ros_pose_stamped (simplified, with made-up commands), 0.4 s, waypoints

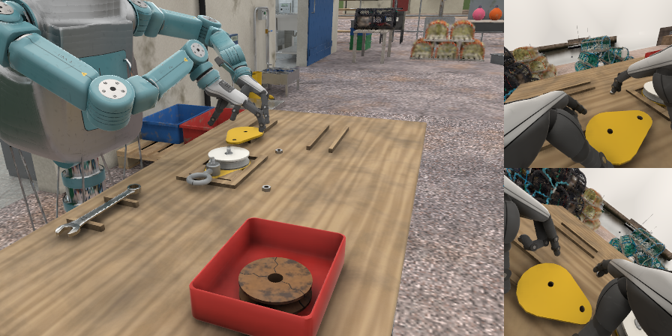R 479 104 909, 0 12 -99, 100 3 0, 96, tips 15 -30 112, 21 123 112, 4 124 113. L 474 212 908, 1 -54 -84, -100 -2 0, 65, tips 15 8 124, 15 -101 125, 6 -44 74. Base. Camera 970 -929 1243, -37 85 -37, 92 39 -2
right_pose: {position: {x: 0.4786, y: 0.1036, z: 0.9088}, orientation: {x: -0.696, y: -0.715, z: -0.042, w: 0.043}}
right_gripper: {position: 0.0960}
right_thumb: {thumb_x: 0.0153, thumb_y: -0.0302, thumb_z: 0.1124}
right_index: {index_x: 0.0211, index_y: 0.1234, index_z: 0.1123}
right_middle: {middle_x: 0.0042, middle_y: 0.1244, middle_z: 0.1130}
left_pose: {position: {x: 0.4738, y: 0.2117, z: 0.9078}, orientation: {x: 0.685, y: -0.671, z: 0.201, w: 0.199}}
left_gripper: {position: 0.0654}
left_thumb: {thumb_x: 0.0149, thumb_y: 0.0078, thumb_z: 0.1242}
left_index: {index_x: 0.0150, index_y: -0.1013, index_z: 0.1251}
left_middle: {middle_x: 0.0064, middle_y: -0.0439, middle_z: 0.0739}
base: {forward: 0.0000, left: 0.0000, turn_left: 0.000}

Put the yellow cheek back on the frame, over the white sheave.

right_pose: {position: {x: 0.4784, y: 0.1038, z: 0.8942}, orientation: {x: -0.696, y: -0.715, z: -0.042, w: 0.043}}
right_thumb: {thumb_x: 0.0153, thumb_y: -0.0181, thumb_z: 0.1195}
right_index: {index_x: 0.0211, index_y: 0.1103, index_z: 0.1214}
right_middle: {middle_x: 0.0042, middle_y: 0.1116, middle_z: 0.1222}
left_pose: {position: {x: 0.4744, y: 0.2077, z: 0.8900}, orientation: {x: 0.685, y: -0.671, z: 0.201, w: 0.198}}
left_gripper: {position: 0.0650}
left_thumb: {thumb_x: 0.0148, thumb_y: 0.0084, thumb_z: 0.1244}
left_index: {index_x: 0.0150, index_y: -0.1006, index_z: 0.1249}
left_middle: {middle_x: 0.0064, middle_y: -0.0439, middle_z: 0.0740}
